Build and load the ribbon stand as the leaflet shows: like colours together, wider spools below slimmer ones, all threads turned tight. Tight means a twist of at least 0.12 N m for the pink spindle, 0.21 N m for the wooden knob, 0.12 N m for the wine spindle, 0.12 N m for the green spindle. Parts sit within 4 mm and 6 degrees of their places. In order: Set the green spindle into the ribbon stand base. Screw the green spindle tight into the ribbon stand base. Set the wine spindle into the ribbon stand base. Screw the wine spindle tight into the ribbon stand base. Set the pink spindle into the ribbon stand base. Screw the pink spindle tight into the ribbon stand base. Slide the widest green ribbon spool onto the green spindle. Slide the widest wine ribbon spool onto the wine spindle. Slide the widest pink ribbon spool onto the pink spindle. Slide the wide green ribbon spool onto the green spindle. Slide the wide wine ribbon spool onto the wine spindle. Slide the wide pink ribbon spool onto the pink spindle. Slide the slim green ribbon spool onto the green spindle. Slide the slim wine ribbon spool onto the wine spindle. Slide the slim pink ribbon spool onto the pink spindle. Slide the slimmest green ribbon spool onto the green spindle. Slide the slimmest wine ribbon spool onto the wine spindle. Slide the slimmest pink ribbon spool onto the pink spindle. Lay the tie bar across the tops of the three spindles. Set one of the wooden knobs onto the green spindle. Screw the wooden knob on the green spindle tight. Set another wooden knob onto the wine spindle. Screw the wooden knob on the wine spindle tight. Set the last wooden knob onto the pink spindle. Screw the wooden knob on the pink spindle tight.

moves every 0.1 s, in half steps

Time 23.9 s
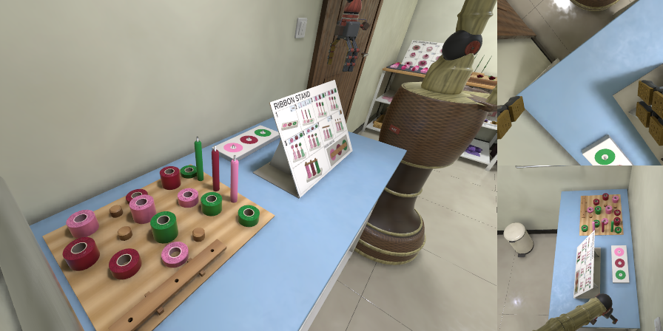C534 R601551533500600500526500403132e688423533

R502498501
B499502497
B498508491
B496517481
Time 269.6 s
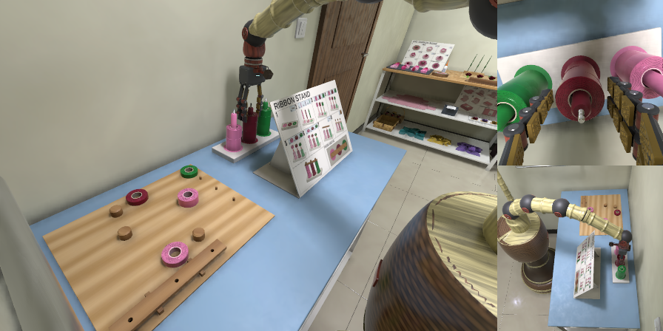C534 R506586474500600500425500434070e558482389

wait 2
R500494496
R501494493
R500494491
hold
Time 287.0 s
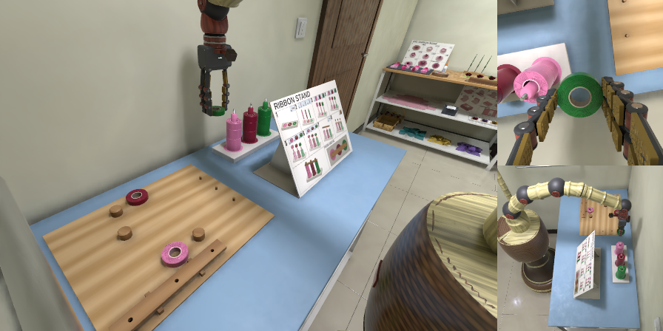C534 R478567442499600500425499434055e548464370

R572462581
R571462580
R571462580
R570464578
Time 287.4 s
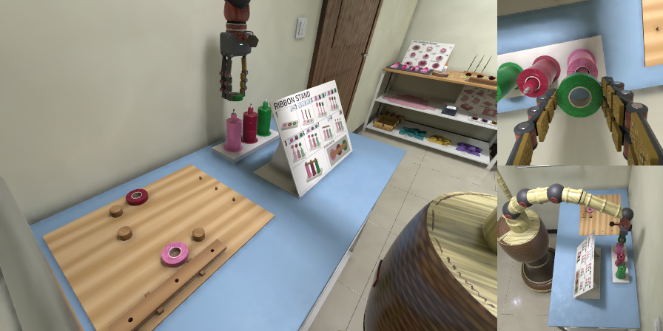C534 R491561457499600499425499434055e555465378

R571470580
R571474580
R574480580
R574490580
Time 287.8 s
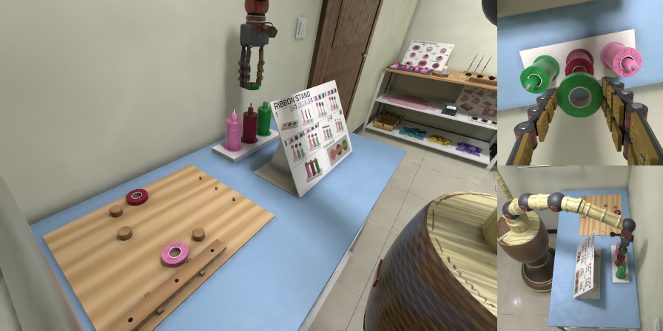C534 R507555477499600499425499434055e562471387

R569506576
R561524565
R543540545
R525546525
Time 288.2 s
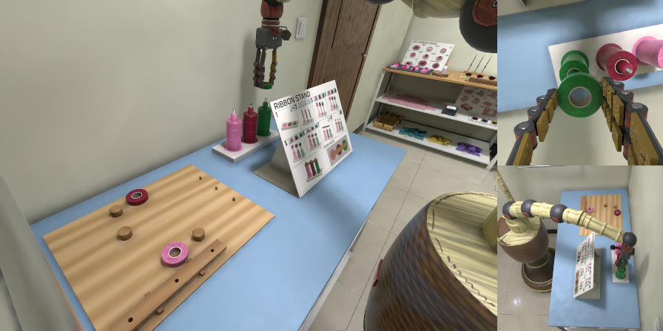C534 R520560491499600499425499434055e566483397

R511538508
R504522498
R503508494
hold
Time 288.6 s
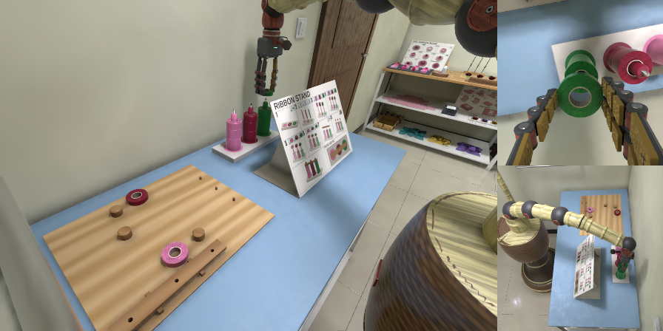C534 R521566493500600500425500434055e567485398

hold
hold
R500506496
R501516493
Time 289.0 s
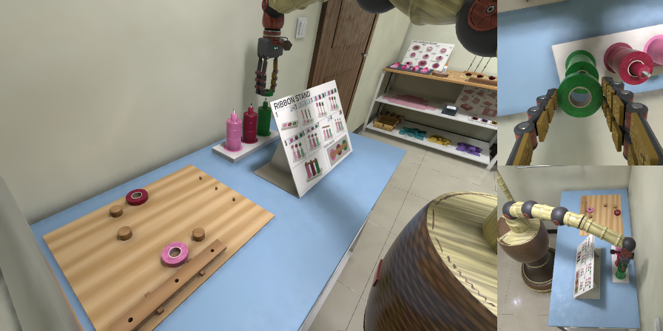C534 R521566493500600500425500434055e567486398

R502526492
R502530492
R502532492
R503532494
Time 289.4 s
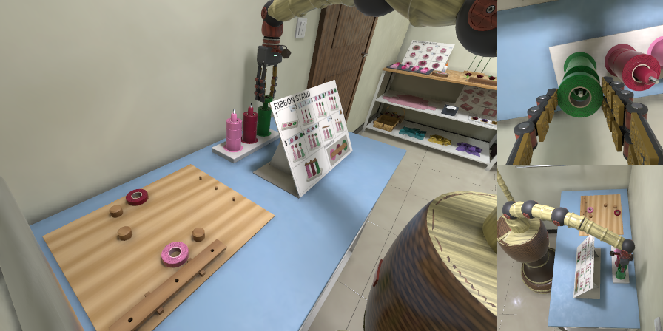C534 R521573492500600500425500434055e567487398

R502530495
R502526495
R502518495
R502510495
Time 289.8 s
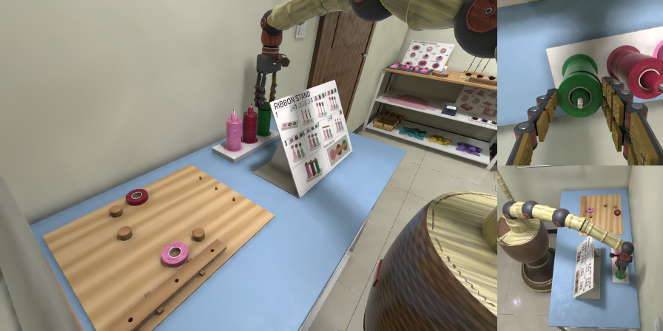C534 R521580492500600500425500434055e566489398

hold
hold
R501498497
hold
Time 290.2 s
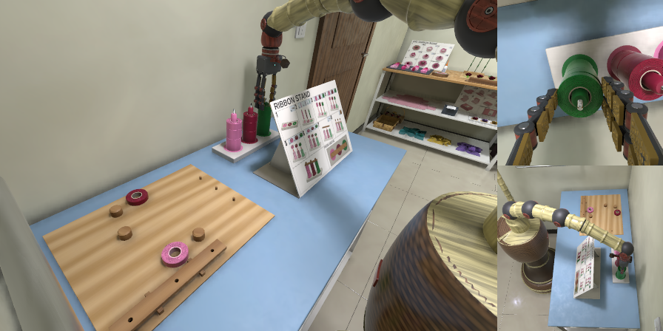C534 R521580492500600500425500434055e566489398

hold
R502498495500500500515
hold
hold
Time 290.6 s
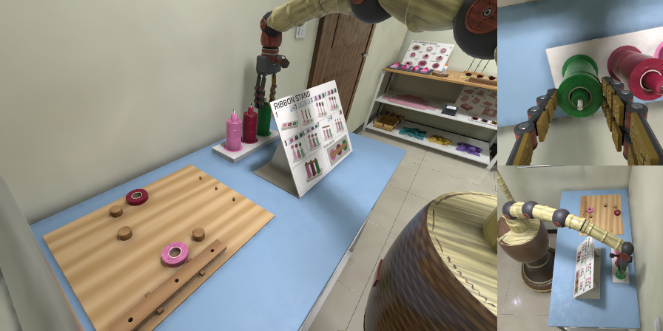C534 R521580492500600500425500434057e566490399

hold
R501494497
hold
hold
hold
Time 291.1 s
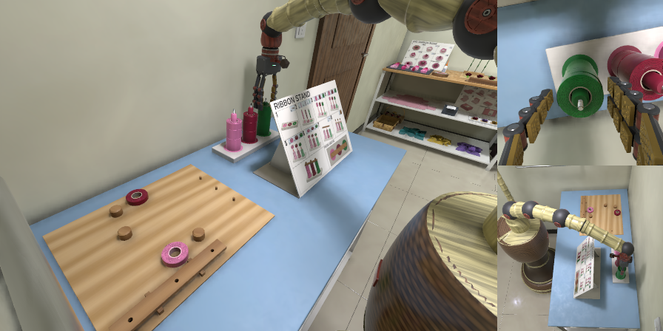C534 R521580492500600500425500434070e566490399

R502476495
R499454494
R488430482
R475424463
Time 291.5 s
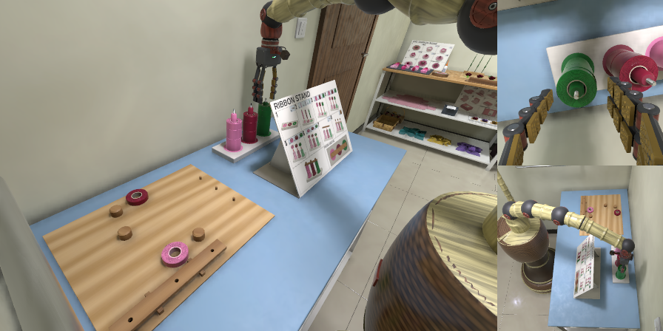C534 R519571490500600500425500434070e566486397

R456432440500504500500
R440450423500506500500
R430474413500508500500
R427488412500510500500
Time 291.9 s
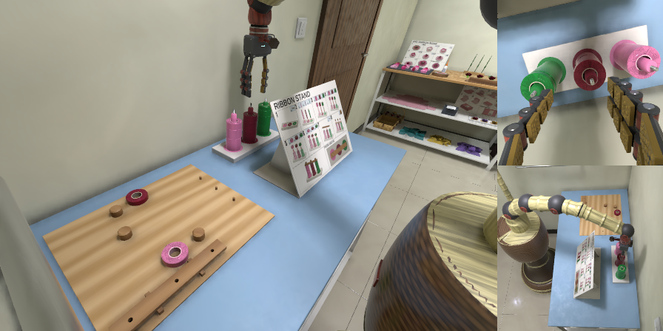C534 R507563475500600501422500437070e562473388

R429496411500512500500
R429500411500512500500
R429504411498512501500
R428508410498512501500
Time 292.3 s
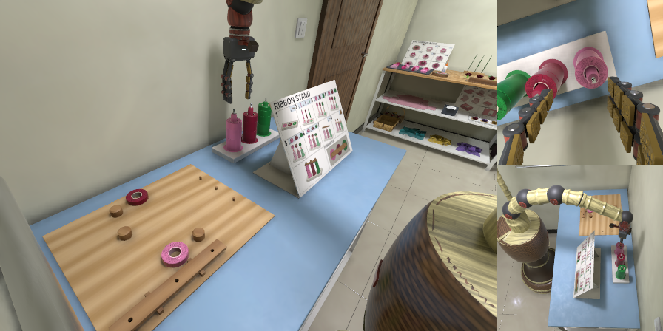C534 R492564458500600501417500444070e555466378

R429510411498512501500
R428512410500512500500
R427508412500512500500
R428508410498512501500
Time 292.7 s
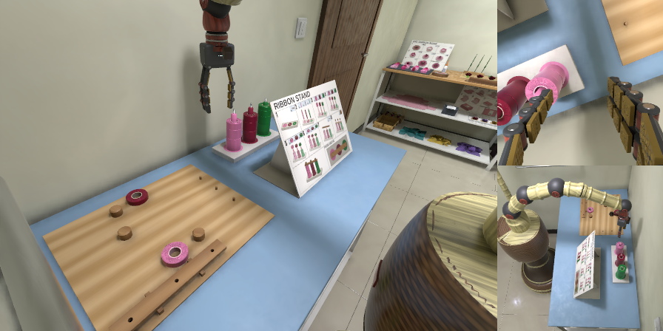C534 R476567440500600501412501452070e548464370

R429510411498514501500
R429510411498514501500
R428510414500512500500
R430510413500512500500
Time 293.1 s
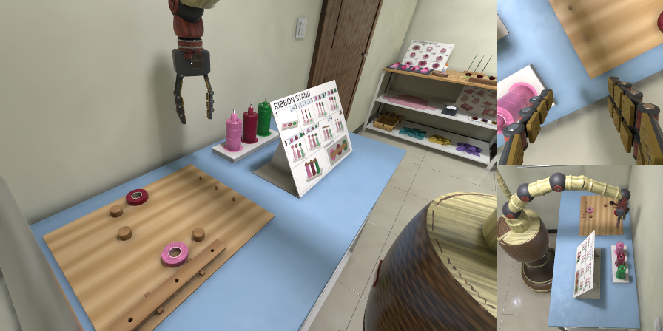C534 R461570423501600501408501460070e540465362

R430512413498512501500
R430512413499512503500
R431516415499512503500
R431518415501512502500
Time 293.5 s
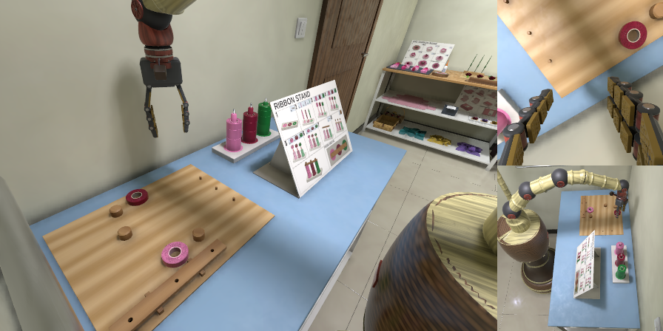C534 R446573405500600500405500469070e532468354

R432528417500512500500
R432534418498510501500
R438544424498510501500
R442552431499508503500
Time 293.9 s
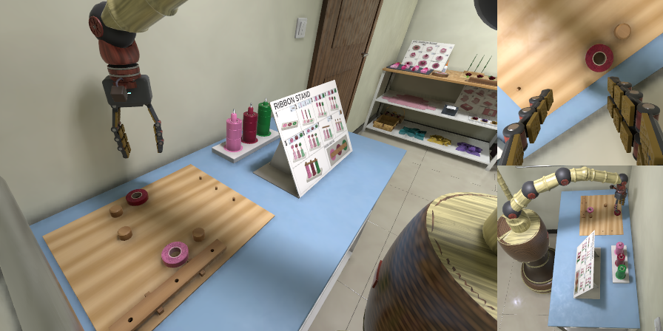C534 R432582389501600500403501476070e523476347

R455568443
R467578456499502503500
R486576478
R496564493
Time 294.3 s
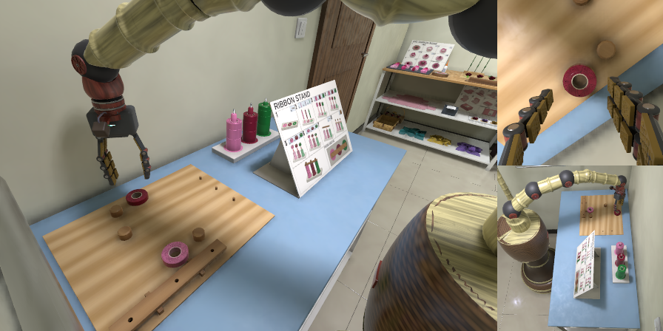C534 R425597381501600500402501478070e516488343

R504542500
R507524501
R504508500
hold
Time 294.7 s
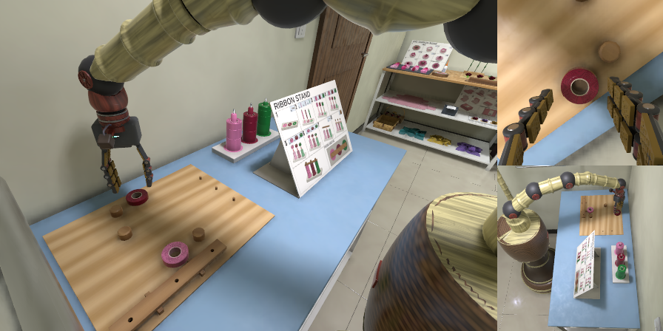C534 R425603381500600500403500478070e515491344

hold
hold
R504506503
R504518503
R504534503500502500500
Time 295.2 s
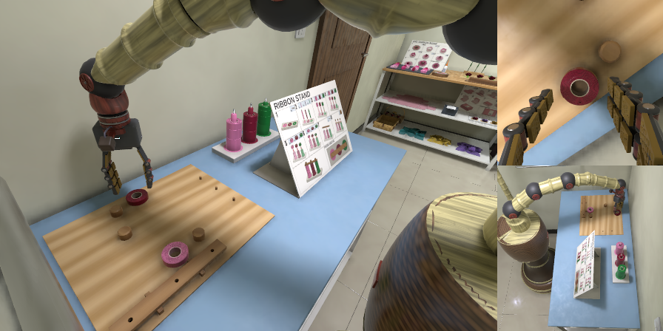C534 R425605381500600500403500478070e515493344

R502538504
R503532501
R503520501501500502478
R504510500
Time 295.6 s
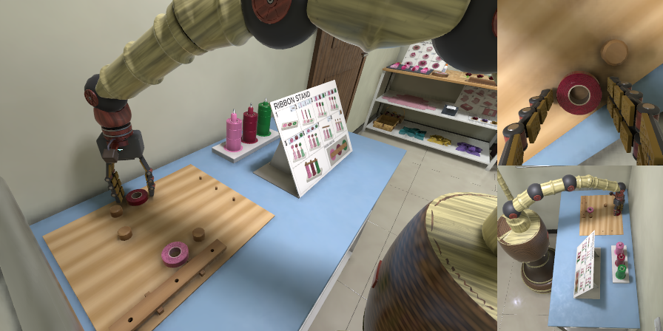C534 R425612382500600500402500479070e514498344

R504504500
hold
hold
hold
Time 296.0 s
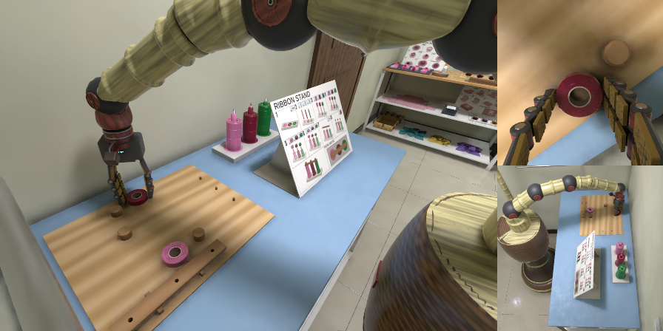C534 R425613382500600500402500478057e513498344

hold
hold
hold
R504476500500500500490
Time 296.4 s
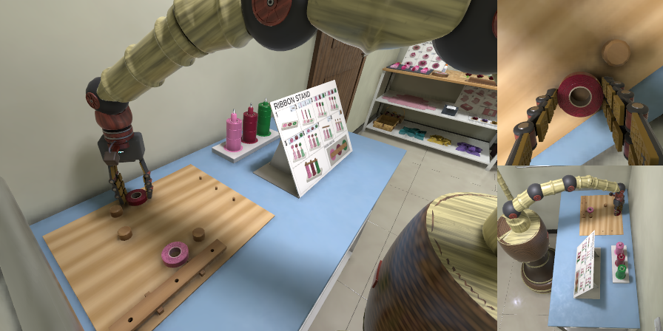C534 R425613382500600500402500478056e513498344

R506452503
R516420516
R531406531500498500500
R547404549
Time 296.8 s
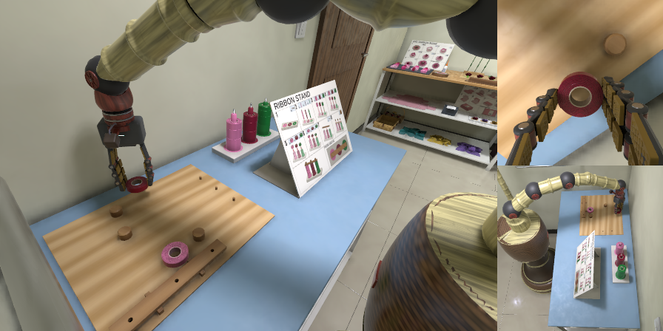C534 R428600385499600501402499478056e517488345

R560416563499498498500
R568432574499498498500
R568442579499496498500
R572450581499496498500
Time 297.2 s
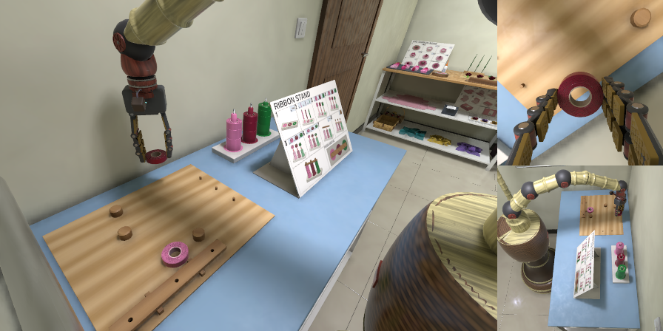C534 R440586399499600500403499476056e526476351

R575452582499496498500
R577456583
R577458586502496499500
R577462586502496499500
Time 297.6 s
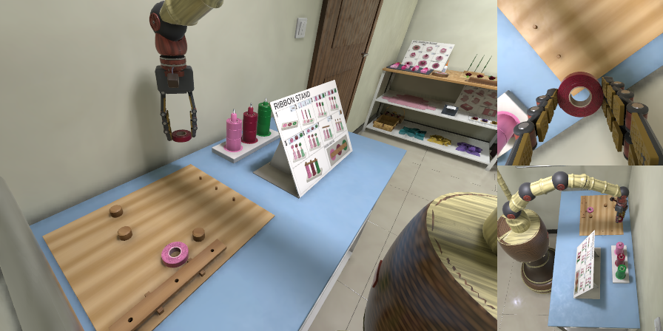C534 R455578416499600500404499474056e535469358

R576462584
R576462584500496500500
R577460586
R578460585499496498500
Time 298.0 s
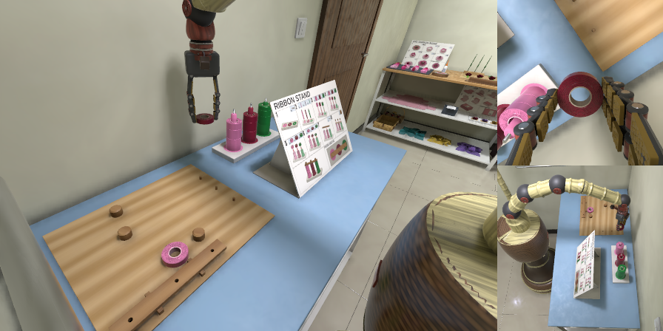C534 R470571433499600500404499471056e544465366

R576460584501496497500
R575462582502496499500
R575464582
R576462584500498500500
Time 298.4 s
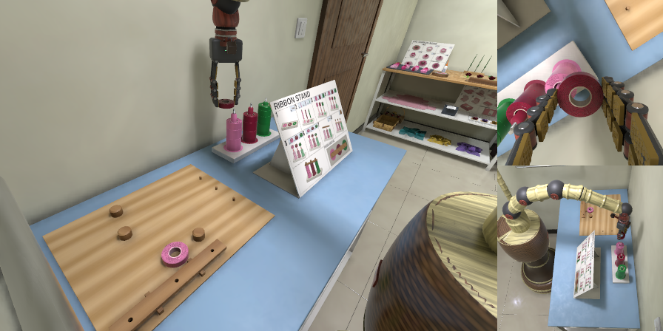C534 R486563451499600500405499469056e552464374

R576468584502496499500
R575480582502496499500
R571492575
R556512561
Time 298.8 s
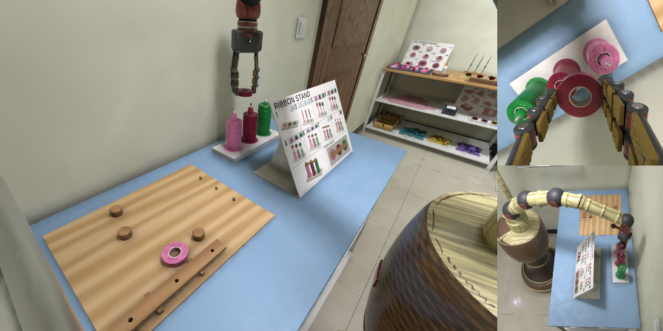C534 R501559468500600500406499466056e559468382

R538528541
R520532519
R508522502
R503508496
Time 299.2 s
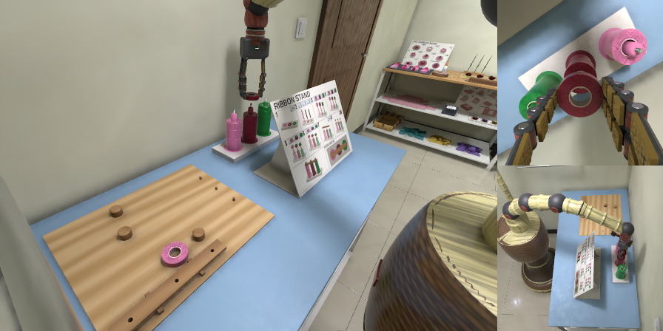C534 R506565474500600500406500467056e560472386

hold
R501496497
hold
hold
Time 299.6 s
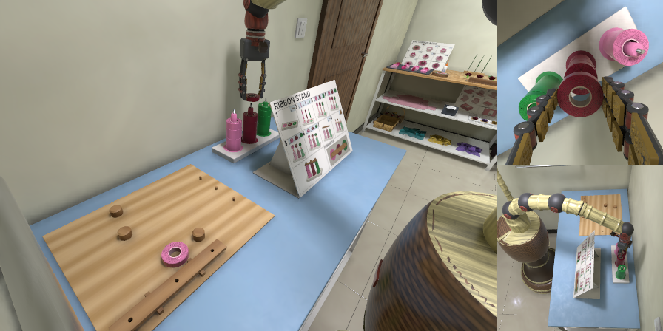C534 R506566474500600500406500467056e561472386

hold
hold
R501494493
hold
R499496494
